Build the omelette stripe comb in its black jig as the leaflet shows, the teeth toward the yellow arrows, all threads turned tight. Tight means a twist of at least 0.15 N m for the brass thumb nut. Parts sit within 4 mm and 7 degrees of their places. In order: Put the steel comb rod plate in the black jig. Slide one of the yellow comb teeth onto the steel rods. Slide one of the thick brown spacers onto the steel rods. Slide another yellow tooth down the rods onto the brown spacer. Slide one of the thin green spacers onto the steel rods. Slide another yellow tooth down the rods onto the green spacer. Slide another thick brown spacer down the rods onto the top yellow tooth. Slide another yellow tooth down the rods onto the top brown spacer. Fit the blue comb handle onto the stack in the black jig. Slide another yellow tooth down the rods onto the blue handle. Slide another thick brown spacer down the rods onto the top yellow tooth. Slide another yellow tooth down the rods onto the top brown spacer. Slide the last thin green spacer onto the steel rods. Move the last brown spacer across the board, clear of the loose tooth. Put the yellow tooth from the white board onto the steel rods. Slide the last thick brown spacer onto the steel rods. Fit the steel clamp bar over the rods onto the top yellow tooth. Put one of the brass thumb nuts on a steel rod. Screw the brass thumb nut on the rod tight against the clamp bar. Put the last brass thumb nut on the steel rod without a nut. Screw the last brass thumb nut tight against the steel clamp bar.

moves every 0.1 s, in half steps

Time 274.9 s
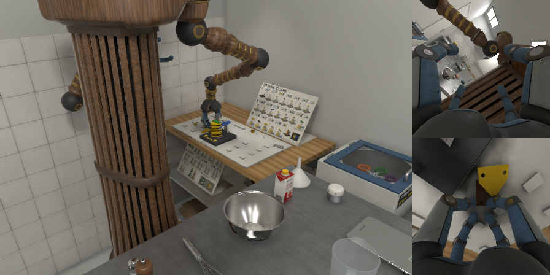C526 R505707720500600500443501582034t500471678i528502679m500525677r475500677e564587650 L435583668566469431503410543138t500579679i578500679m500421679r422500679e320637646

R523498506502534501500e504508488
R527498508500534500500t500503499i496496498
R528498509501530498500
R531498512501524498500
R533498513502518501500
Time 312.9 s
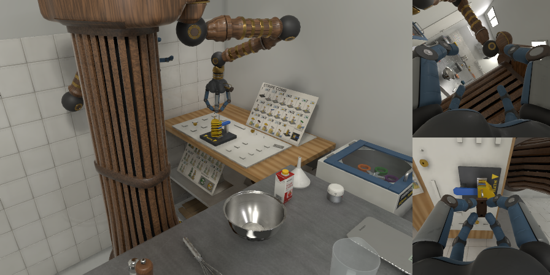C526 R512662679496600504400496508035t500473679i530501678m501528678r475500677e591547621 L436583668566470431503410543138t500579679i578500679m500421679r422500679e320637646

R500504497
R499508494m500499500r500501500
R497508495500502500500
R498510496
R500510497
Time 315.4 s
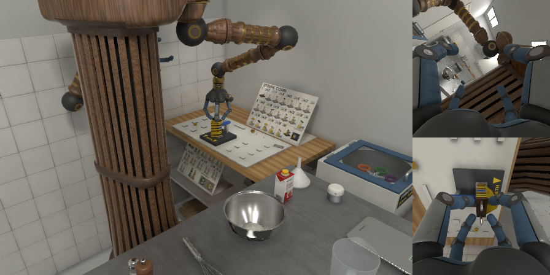C526 R512676678496600504400496508050t500464679i536501679m501534678r467500678e589558621 L436583668566470431503410543138t500579679i578500679m500421679r422500679e320637646

R500498497t500499500
R500484497498500499500t500495500i505500500m500507501r493500501e501484506
R498466499497500498500t500492500i508500500m500509500r490500501e499470514
R498452499497500498500e499458514
R498444499495500496500e499454514
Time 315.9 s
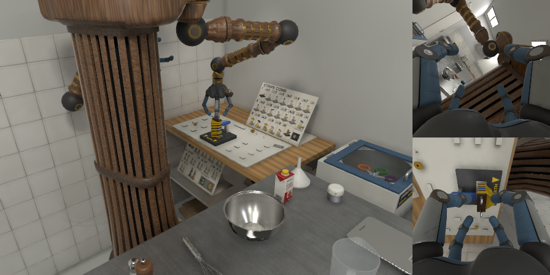C526 R513668678498600502400498508068t500456679i543500679m500543679r456500679e589552623 L436583668566469431503410543138t500579679i578500679m500421679r422500679e320636646

R496448499495500496500
R497462498497500498500
R498476499498500499500
R500486500
R500494497
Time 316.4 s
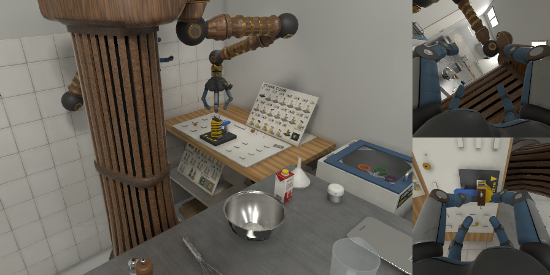C526 R512660678500600500400500508069t500455679i544500679m500545679r455500679e589545625 L436583668566470431503410543138t500579679i578500679m500421679r422500679e320636646

hold
hold
R498498499
B497501500
B489504500
B480507500
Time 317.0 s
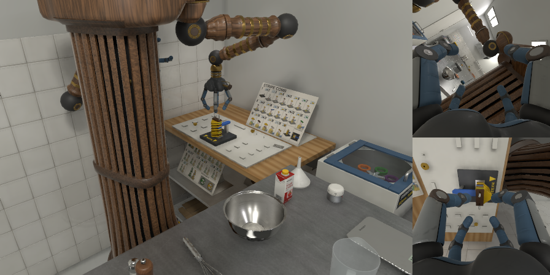C526 R511661677499600500400499508069t500455679i544500679m500545679r455500679e588545623 L435583667566470431503410543138t500579679i578500679m500421679r422500679e318636644

B471511500
B462514500
R494498495500500497500 B454516500
B448518500
B444520500
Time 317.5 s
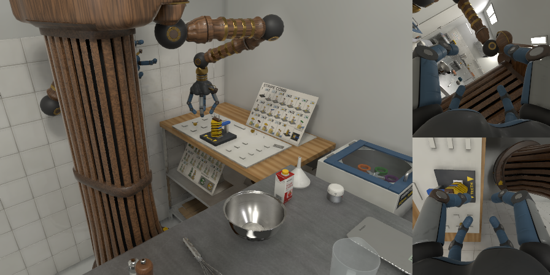C526 R490660660500600500400500508069t500455679i544500679m500545679r455500679e569545609 L413583649565470431503410543138t500579679i578500679m500421679r422500679e299636629

B440522500
B438522500
B437522500
R498498499 B438522500
B441522500
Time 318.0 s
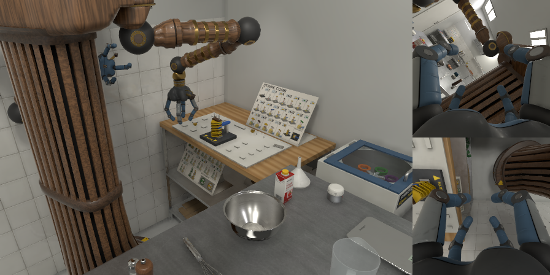C526 R461660637501600500400501508069t500455679i544500679m500545679r455500679e541545587 L385583626565470431503410543138t500579679i578500679m500421679r422500679e271636607

B445520500
B449518500
B456516500
B464513500
B472510500
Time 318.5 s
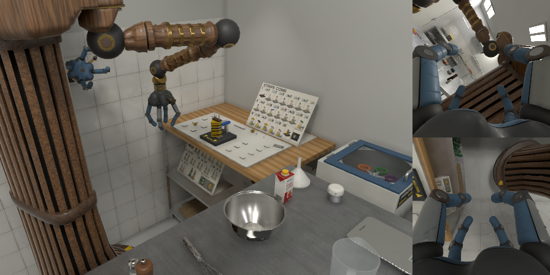C526 R441660621501600500400501508069t500455679i544500679m500545679r455500679e519545569 L364583610566469431503410543138t500579679i578500679m500421679r422500679e250636590

B481507500
B490503500
hold
hold
hold
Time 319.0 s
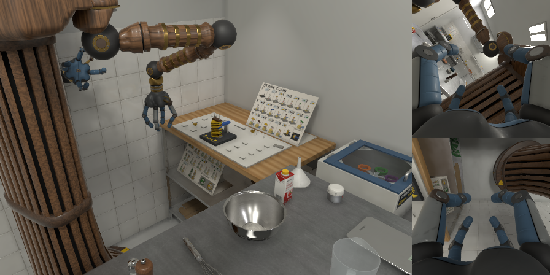C526 R438661619500600500400500508069t500455679i544500679m500545679r455500679e515545566 L362583608566470431503410543138t500579679i578500679m500421679r422500679e246636586

hold
hold
hold
hold
hold
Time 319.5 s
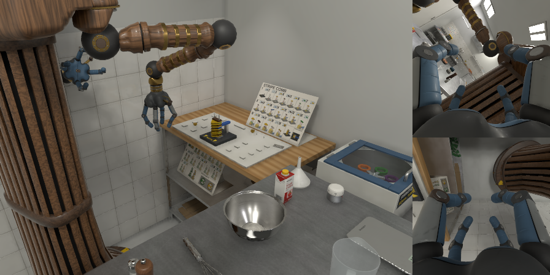C526 R438660618501600500400501508069t500455679i544500679m500545679r455500679e515545565 L361583607566470431503410543138t500579679i578500679m500421679r422500679e245636586

hold
L500502497
R500504497e500506500 L498506496e502508501
R498512496e500514500 L498512496e503516502
R498520496e500522500 L498518496e503524502
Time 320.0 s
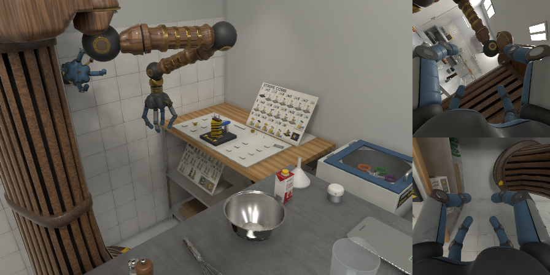C526 R438662618500600500400500508069t500455679i544500679m500545679r455500679e515546565 L362585607566470431503410543138t500579679i578500679m500421679r422500679e245637585

R498524499e499526502 L498524499e503528502
R498530499e499532502 L498530499e502534504
R498536499e500538500 L500536497e502540504
R500542497e500544500 L500542497e503544502
R500546497e499546502 L500548497e503542500
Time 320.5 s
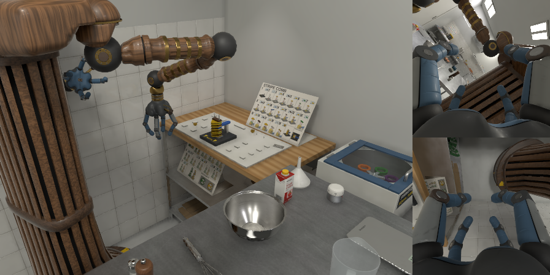C526 R438673618500600500400500508069t500455679i544500679m500545679r455500679e515556565 L362595608566470431503410543138t500579679i578500679m500421679r422500679e245647586

R500546497e499546502 L498548496e500540500
R498544499e499544502 L497542498e502542501
R498542499e499544502 L498542499e503544502
R498540499e500542500 L498540499e503544505
R501540498e500542500 L500542497e502544504
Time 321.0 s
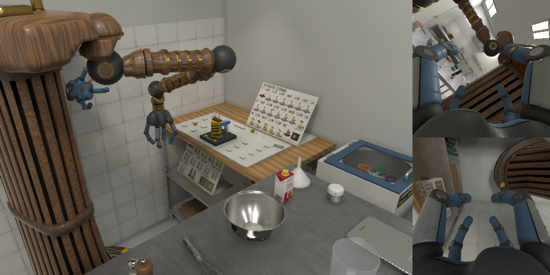C526 R438685618500600500400500508069t500455679i544500679m500545679r455500679e515568566 L361608608566469431503410543138t500579679i578500679m500421679r422500679e245658585

R500540497e500542500 L500542497e503544502
R498538499e500540500 L500538497e503544502
R498538499e499540502 L498538499e503542502
R498538499e499540502 L498538499e503540502
R500538497e500538500 L500538497e503540502
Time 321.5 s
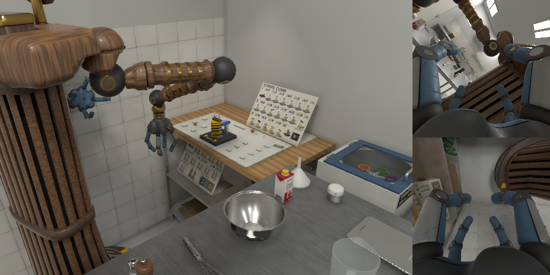C526 R438697618500600500400500508069t500455679i544500679m500545679r455500679e515580566 L361619608566469431503410543138t500579679i578500679m500421679r422500679e245669585

R500536497e500538500 L500536497e502540504
R498536499e500538500 L500536497e502540504
R498536499e500538500 L498538496e503540502
R500538497e500538500 L497538498e503542502
R500540497e500542500 L498540499e503542502
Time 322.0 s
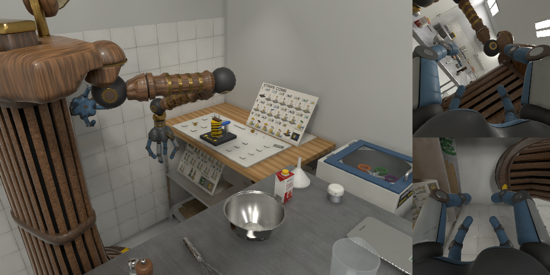C526 R438706618500600500400500508069t500455679i544500679m500545679r455500679e515590566 L361629607566470431503410543138t500579679i578500679m500421679r422500679e245680585

R498540499e500542500 L500540497e503542502
R500538500e499540502 L500540497e503542502
R500538500e500540500 L498538499e502542504
R498538499e500540500 L498538499e502542504
R500540497e500542500 L500540497e502542501
